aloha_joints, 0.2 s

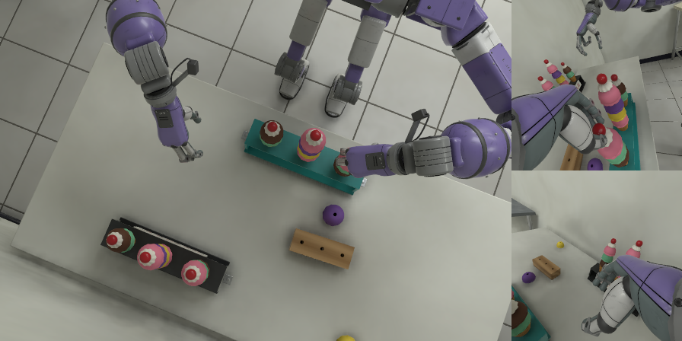R joints 101 63 -48 108 90 -75 29, 522 -200 1046, -11 32 -94, 94 33 0, 59, tips 15 10 124, 24 84 125, 6 84 125, -10 40 66. L joints 99 60 -46 119 103 -80 0, 427 146 1030, -15 -8 -98, -50 87 0, 17, tips 15 -31 124, 24 -62 125, 6 -63 125, -10 -43 56. Torso joints 374. Base. Camera 695 16 2256, -12 -5 -99, -37 93 0
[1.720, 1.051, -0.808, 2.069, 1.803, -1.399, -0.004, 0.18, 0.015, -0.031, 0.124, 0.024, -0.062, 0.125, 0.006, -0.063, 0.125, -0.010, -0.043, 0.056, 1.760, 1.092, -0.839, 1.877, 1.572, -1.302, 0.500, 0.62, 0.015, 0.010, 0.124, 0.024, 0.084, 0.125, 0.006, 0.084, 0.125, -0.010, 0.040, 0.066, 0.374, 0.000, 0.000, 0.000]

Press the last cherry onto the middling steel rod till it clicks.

[1.706, 1.055, -0.811, 2.073, 1.795, -1.389, -0.010, 0.02, 0.017, -0.049, 0.118, 0.022, -0.052, 0.122, 0.006, -0.054, 0.122, -0.010, -0.043, 0.056, 1.760, 1.091, -0.840, 1.877, 1.572, -1.303, 0.499, 0.62, 0.015, 0.010, 0.124, 0.024, 0.084, 0.125, 0.006, 0.084, 0.125, -0.010, 0.040, 0.066, 0.374, 0.000, 0.000, 0.000]
